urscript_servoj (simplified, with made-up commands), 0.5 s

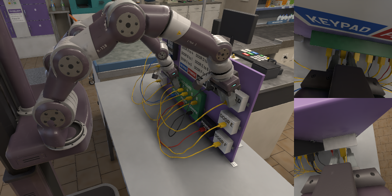R joints 10 28 19 69 7 39 -14, 623 -267 1152, 43 0 -90, 0 -100 0, 27. L joints -10 48 3 86 -13 19 21, 623 110 1020, 42 0 -91, 0 -100 0, 27. Torso joints 795. Base. Camera 148 -696 1537, 30 78 -55, 93 -36 0
right: servoj([0.1676, 0.4855, 0.3244, 1.2128, 0.1183, 0.6861, -0.2464])
right: rq_move(182)
left: servoj([-0.1694, 0.8335, 0.0566, 1.4984, -0.2334, 0.3311, 0.3732])
left: rq_move(183)
set_torso([0.795])
set_base([0.000, 0.000, 0.0000])

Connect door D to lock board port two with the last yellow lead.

right: servoj([0.1927, 0.3195, 0.3100, 1.3125, 0.1229, 0.7690, -0.2656])
right: rq_move(161)
left: servoj([-0.1736, 0.6264, 0.0648, 1.6691, -0.2252, 0.3591, 0.3674])
left: rq_move(161)
set_base([0.000, 0.000, -0.0001])
